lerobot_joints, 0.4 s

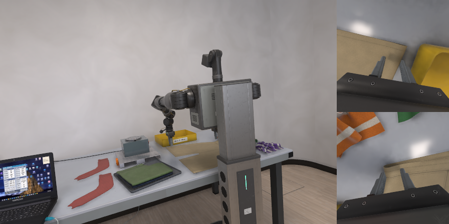R joints 87 24 -116 89 -63 -3 -118, 533 -211 42, 0 0 -100, -100 -5 0, 40. L joints 89 12 -127 61 -56 16 57, 629 210 42, 0 0 -100, 100 5 0, 40. Torso joints 762. Base. Camera -1084 612 545, 97 -23 -12, -24 -96 -11
{"right_j1.pos": 86.8, "right_j2.pos": 24.2, "right_j3.pos": -115.6, "right_j4.pos": 89.3, "right_j5.pos": -63.0, "right_j6.pos": -2.6, "right_j7.pos": -117.8, "right_grip.pos": 36, "left_j1.pos": 88.9, "left_j2.pos": 11.9, "left_j3.pos": -127.3, "left_j4.pos": 60.7, "left_j5.pos": -55.7, "left_j6.pos": 16.4, "left_j7.pos": 57.1, "left_grip.pos": 37, "t1.pos": 762.3, "forward.pos": 0.0, "left.pos": 0.0, "turn_left.pos": 0.0}

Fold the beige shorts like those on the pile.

{"right_j1.pos": 85.1, "right_j2.pos": 23.9, "right_j3.pos": -116.0, "right_j4.pos": 88.8, "right_j5.pos": -61.8, "right_j6.pos": -4.0, "right_j7.pos": -118.1, "right_grip.pos": 36, "left_j1.pos": 86.8, "left_j2.pos": 11.1, "left_j3.pos": -127.7, "left_j4.pos": 58.2, "left_j5.pos": -54.6, "left_j6.pos": 16.3, "left_j7.pos": 56.3, "left_grip.pos": 37, "t1.pos": 762.4, "forward.pos": 0.0, "left.pos": 0.0, "turn_left.pos": 0.0}
